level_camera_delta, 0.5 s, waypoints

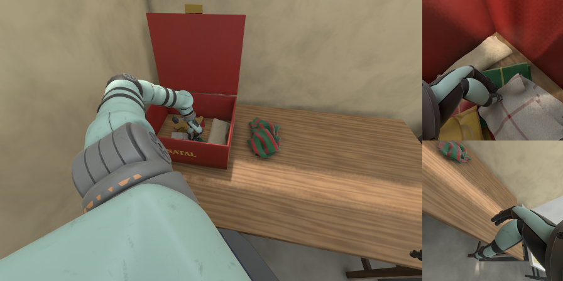R 448 489 12, 0 100 -1, 43 0 90, 71, tips 12 -3 105, 17 81 106, 3 81 105. L -112 638 541, -37 92 -15, -92 -35 16, 0, tips 13 -29 104, 18 -40 105, 7 -41 106. Base. Head 54 49. Camera 1474, -2 77 64, 100 3 0

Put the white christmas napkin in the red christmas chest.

R500500500500500500500t500500500m500500501 L505500500500500500500t504471487i497517491m497509495 B500500500 E499500
